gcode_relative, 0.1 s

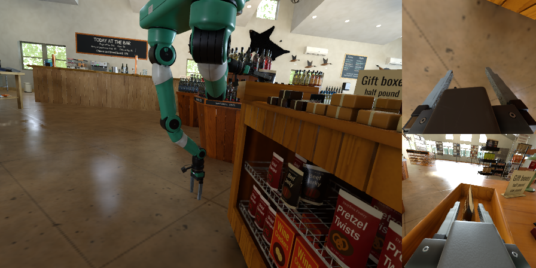R 530 95 963, 93 -29 -21, -30 -95 0, 44. L 229 199 302, 0 0 -100, 0 -100 0, 80. Base. Camera -336 -758 896, 50 84 -22, 87 -49 9

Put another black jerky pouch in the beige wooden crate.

T1 G91 G1 X-17.3 Y6.3 Z2.9
